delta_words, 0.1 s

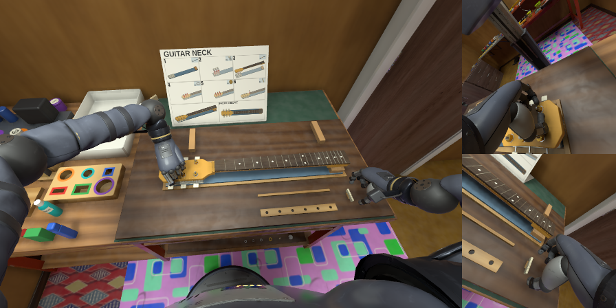R 407 586 278, 0 100 0, -7 0 100, 36, tips 15 11 125, 15 82 126, 6 43 74, -10 40 66, -22 39 60. L -200 587 330, 1 100 -2, -39 3 92, 11, tips 18 -28 107, 18 -64 109, 6 -44 65, -9 -41 58, -22 -41 53. Base. Head -9 54. Camera 1492, 0 81 59, 100 0 0

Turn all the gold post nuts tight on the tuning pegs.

R right 0 tipaway 0 open 1t500500500i500500500m500500500r500500500l500500500 L right 0 tipaway 0 close 1t500499499i500499499m500500506r499501504l501503504 B500500500
